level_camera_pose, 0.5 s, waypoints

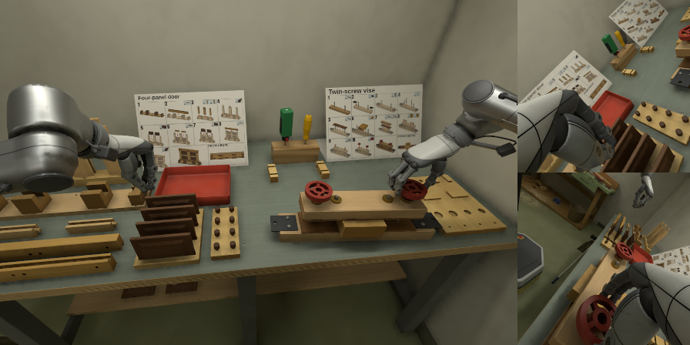R 409 441 508, 0 100 1, -100 0 -5, 64, tips 12 10 134, 26 90 136, 7 90 135, -10 43 66. L -251 361 425, 0 100 0, -32 0 -95, 0, tips 18 -45 134, 26 -55 135, 6 -53 135, -11 -45 65. Base. Head -1 37. Camera 1413, 0 61 79, 100 0 0
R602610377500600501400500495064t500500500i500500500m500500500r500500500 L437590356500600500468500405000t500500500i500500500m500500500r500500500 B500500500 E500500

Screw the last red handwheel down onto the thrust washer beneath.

R603610377502600500440501580049t500510500i499496500m500496500r500501495 Lt500497499i499502499 E499500
